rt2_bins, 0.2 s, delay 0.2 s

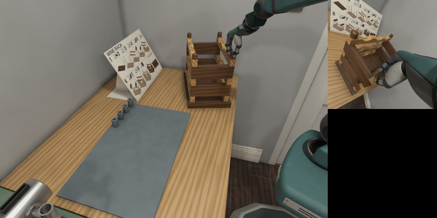R 509 -222 1040, 0 0 -100, 88 -47 0, 16, tips 15 30 124, 21 59 125, 5 62 125. Base. Camera 144 629 1403, 54 -59 -60, -75 -66 -3

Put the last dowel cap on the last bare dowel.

0 128 128 128 128 128 128 200 128 123 128 128 131 128 128 132 129 128 128 128
